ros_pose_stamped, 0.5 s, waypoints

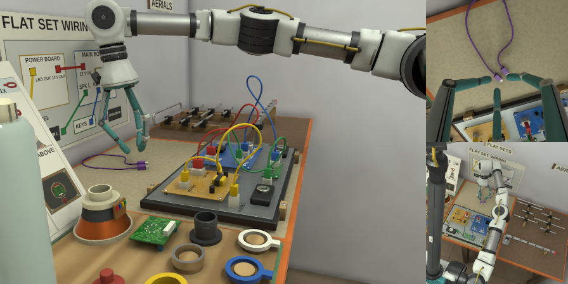R 746 11 798, -16 -5 -99, -69 -71 15, 30, tips 0 -20 199, 25 14 199, -13 8 199. Base. Camera 315 671 1042, 32 -90 -29, -94 -34 1
pose: {position: {x: 0.7465, y: 0.0107, z: 0.7976}, orientation: {x: 0.921, y: -0.379, z: -0.067, w: 0.052}}
gripper: {position: 0.0299}
thumb: {thumb_x: 0.0000, thumb_y: -0.0196, thumb_z: 0.1994}
index: {index_x: 0.0250, index_y: 0.0143, index_z: 0.1994}
middle: {middle_x: -0.0135, middle_y: 0.0080, middle_z: 0.1992}
base: {forward: 0.0000, left: 0.0000, turn_left: 0.000}

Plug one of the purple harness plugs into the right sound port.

pose: {position: {x: 0.7536, y: 0.0199, z: 0.7725}, orientation: {x: 0.917, y: -0.391, z: -0.053, w: 0.068}}
index: {index_x: 0.0255, index_y: 0.0148, index_z: 0.1993}
middle: {middle_x: -0.0135, middle_y: 0.0079, middle_z: 0.1992}
base: {forward: -0.0001, left: -0.0001, turn_left: 0.000}
